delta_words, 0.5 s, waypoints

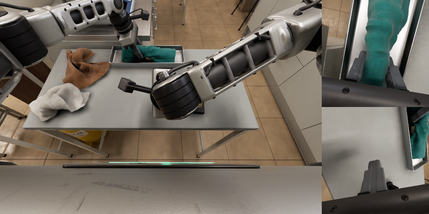R -12 348 236, -17 80 58, 0 -59 81, 0. L -91 416 497, 32 95 6, -1 6 -100, 33. Base. Head 0 62. Camera 1252, 0 88 47, 100 0 0

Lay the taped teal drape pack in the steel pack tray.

R right 0 L down 3 tipaway 0 close 3 B500500500 E501499
